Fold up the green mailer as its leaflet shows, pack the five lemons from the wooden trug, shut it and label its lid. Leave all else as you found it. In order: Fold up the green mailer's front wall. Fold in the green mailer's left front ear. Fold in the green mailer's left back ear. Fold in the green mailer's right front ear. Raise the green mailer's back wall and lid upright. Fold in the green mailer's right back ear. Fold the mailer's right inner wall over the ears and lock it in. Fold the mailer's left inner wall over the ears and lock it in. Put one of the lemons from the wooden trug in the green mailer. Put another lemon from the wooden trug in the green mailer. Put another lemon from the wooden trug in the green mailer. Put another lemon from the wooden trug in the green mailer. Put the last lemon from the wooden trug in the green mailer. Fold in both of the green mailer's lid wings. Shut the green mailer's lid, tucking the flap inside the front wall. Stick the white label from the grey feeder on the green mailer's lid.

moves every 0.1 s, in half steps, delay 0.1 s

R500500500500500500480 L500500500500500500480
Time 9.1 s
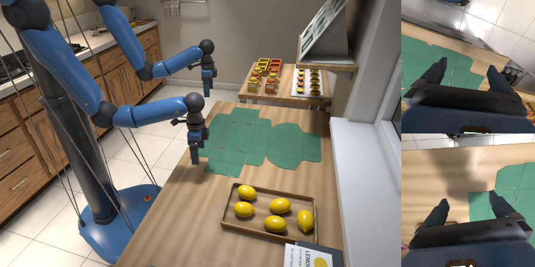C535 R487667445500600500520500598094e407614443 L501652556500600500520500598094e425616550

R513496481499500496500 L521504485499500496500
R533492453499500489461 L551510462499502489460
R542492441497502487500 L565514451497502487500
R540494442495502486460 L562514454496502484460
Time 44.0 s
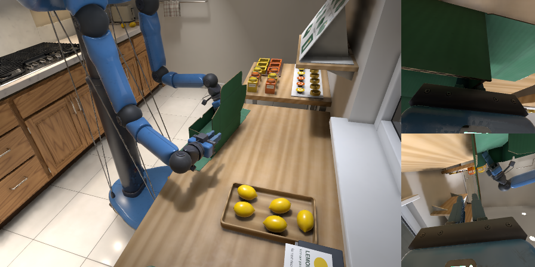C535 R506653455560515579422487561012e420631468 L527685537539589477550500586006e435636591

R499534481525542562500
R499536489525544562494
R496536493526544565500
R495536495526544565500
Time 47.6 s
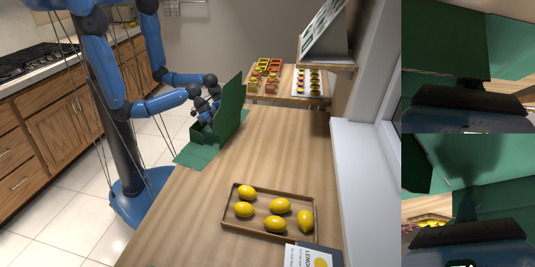C535 R511675490548583471553500585000e406636491 L527685537540589477550500587006e435636591

R490384485513494491500
R475404471521492489500
R458430448527492493500
R444458431527492499500 L500514500499500502500
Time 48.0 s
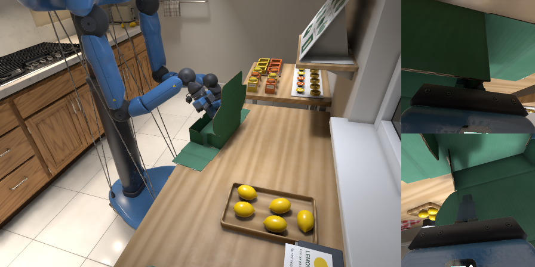C535 R507650485554582483548486586000e402636490 L527685537540589477550500587006e435636591

R433488424528492503500 L499510502495500505500
R430508421531490506500 L501506502490500508500
R431518424534490505500 L501504502487500509500
R434524429535492499500 L501504502485500510500
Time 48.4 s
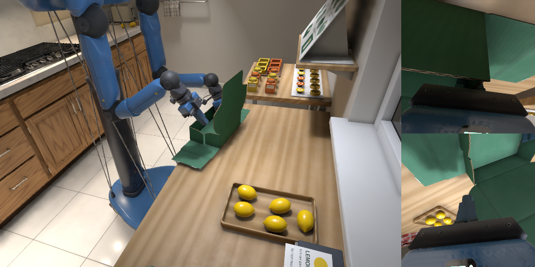C535 R494648471553585504543469585000e397636491 L527685537538589474550505587006e435636591

R435532431538494496500 L501504502483500510500
R439542434542496490500 L501504502482500512500
R443552435547498486500 L500504500482500512500
R452564448552500485500 L500504500488500507500
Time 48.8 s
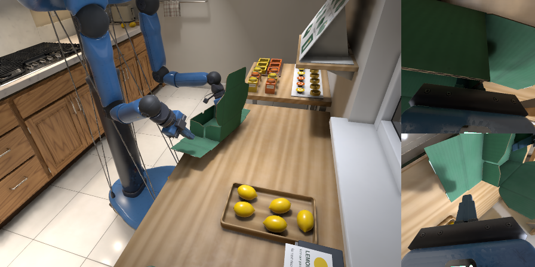C535 R478656454557574535536439571000e399636493 L528685538530587461549521585006e436636591

R467570469552498485500
R487562501545494487500
R507546529533490492500
R521534547518492496500
